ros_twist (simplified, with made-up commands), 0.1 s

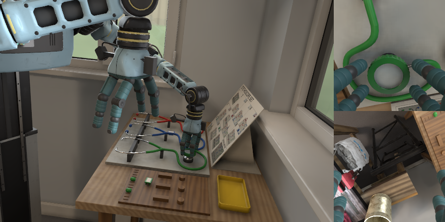R 535 -68 334, 0 0 -100, 0 100 0, 112, tips 19 -66 131, 19 66 131, -19 66 131, -19 -66 131. L 445 423 50, 0 0 -100, -23 97 0, 53, tips 19 34 131, 19 -34 131, -19 -35 131, -19 34 131. Base. Camera 868 -474 522, -49 81 -31, 83 54 9

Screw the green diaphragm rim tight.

right_twist: {linear: {x: 0.000, y: 0.000, z: 0.000}, angular: {x: 0.00, y: 0.00, z: 0.00}}
right_gripper: {position: 0.112}
right_thumb: {thumb_x: 0.000, thumb_y: 0.000, thumb_z: 0.000}
right_index: {index_x: 0.000, index_y: 0.000, index_z: 0.000}
right_middle: {middle_x: 0.000, middle_y: 0.000, middle_z: 0.000}
right_ring: {ring_x: 0.000, ring_y: 0.000, ring_z: 0.000}
left_twist: {linear: {x: 0.001, y: 0.000, z: -0.028}, angular: {x: 0.01, y: 0.01, z: 0.68}}
left_gripper: {position: 0.053}
left_thumb: {thumb_x: 0.000, thumb_y: 0.000, thumb_z: 0.000}
left_index: {index_x: 0.000, index_y: 0.000, index_z: 0.000}
left_middle: {middle_x: 0.000, middle_y: 0.000, middle_z: 0.000}
left_ring: {ring_x: 0.000, ring_y: 0.000, ring_z: 0.000}
cmd_vel: {linear: {x: 0.000, y: 0.000}, angular: {z: 0.00}}
